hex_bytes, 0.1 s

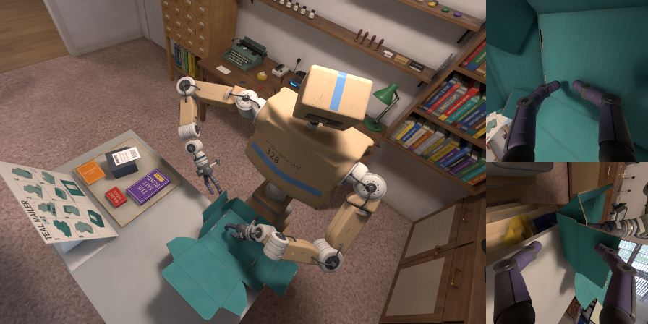R 15 938 510, 50 61 -62, 38 -79 -47, 87, tips 0 -50 146, 0 53 146. L 96 1007 351, -49 82 29, 70 57 -43, 18, tips 0 16 145, 0 -18 147. Base. Camera 1932, 12 79 59, 99 -15 0

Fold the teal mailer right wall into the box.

7D17147DF7947EF80F4E9800800800800800800800800800800800800A80800800800800800800800800800
